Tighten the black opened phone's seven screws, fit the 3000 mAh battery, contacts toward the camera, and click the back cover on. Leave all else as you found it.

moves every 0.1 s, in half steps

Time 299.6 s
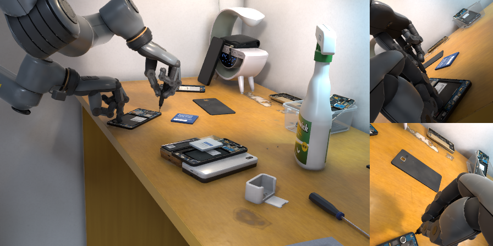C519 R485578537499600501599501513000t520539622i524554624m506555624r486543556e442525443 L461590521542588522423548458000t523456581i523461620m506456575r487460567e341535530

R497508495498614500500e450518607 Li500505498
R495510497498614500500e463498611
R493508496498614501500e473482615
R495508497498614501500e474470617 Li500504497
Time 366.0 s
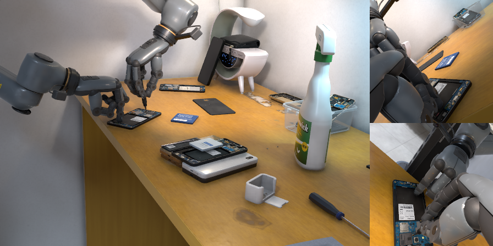C519 R475578535500600500412500453000t520541622i524553624m506557625r486543556e459495480 L461590522542588522422547458000t523456581i523461620m506456575r487460567e341535530

hold
hold
Rt497513495i500498500
hold
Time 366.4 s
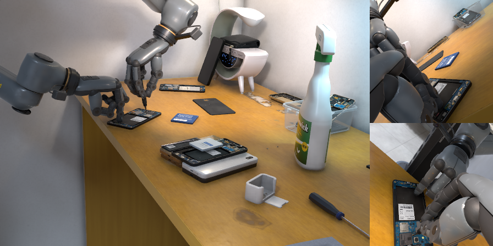C519 R475578535500600500412500453000t520541622i524553624m506557625r486543556e459495480 L461590522542588522422547458000t523456581i523461620m506456575r487460567e341535530

hold
hold
hold
hold
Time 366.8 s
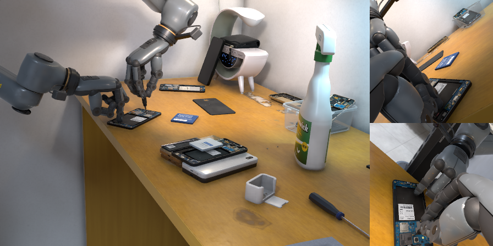C519 R475578535500600500412500453000t520540622i524553624m506557625r486543556e459495480 L461590522542588522422547458000t523456581i523461620m506456575r487460567e341535530

hold
hold
hold
hold
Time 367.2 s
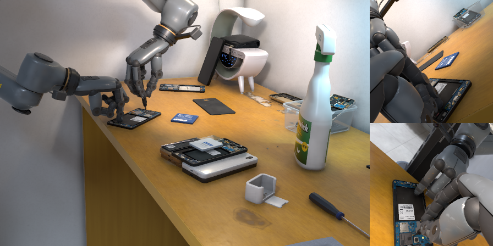C519 R475578535500600500412500453000t520540622i524553624m506557625r486543556e459495480 L461590522542588522422547458000t523456581i523461620m506456575r487460567e341535530

R502498500
R500496500
hold
R498500500
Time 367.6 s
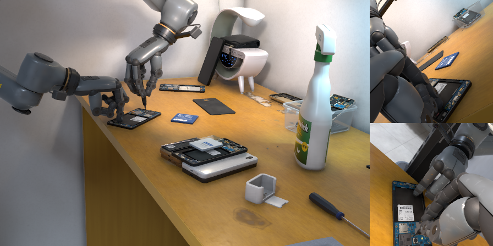C519 R475578535500600500412500453000t520540622i524553624m506557625r486543556e459494479 L461590522542588522422547458000t523456581i523461620m506456575r487460567e341535530

R500502500
R501506502
R501508502
Li500503498
